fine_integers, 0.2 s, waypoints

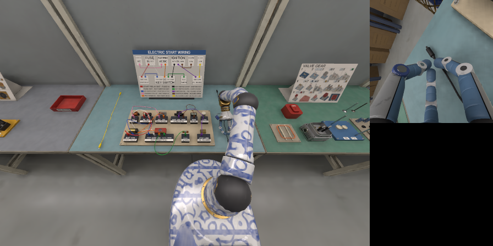R 439 -141 42, -78 -11 -62, 61 8 -79, 8, tips 0 -8 146, 12 7 147, -12 7 147. Base. Head 0 55. Camera 12 151 770, 57 0 -82, 0 -100 0
43867,-14079,4181,-15767,-18158,8875,799,0,-832,14633,1190,683,14650,-1227,663,14657,0,0,0,-2,9603

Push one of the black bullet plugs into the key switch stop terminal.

41805,-14489,2968,-16335,-17569,8528,792,0,-805,14725,1186,676,14653,-1224,657,14660,-7,-41,0,-4,9603
